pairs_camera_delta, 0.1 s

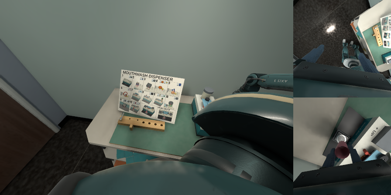R 520 73 599, -1 75 67, -85 35 -40, 42. L -436 -37 40, 0 74 67, 82 -38 43, 110. Base. Head -35 42. Camera 619, 0 -74 -67

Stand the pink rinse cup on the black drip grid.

R: position x=+2 y=+31 z=+29 rotation rx=+0.1 ry=+0.3 rz=-0.1 grip=-2 | L: position x=+0 y=+0 z=+0 | base forward=+0 left=+0 turn_left=+0.0 | head pan=+0.1 tilt=+0.0
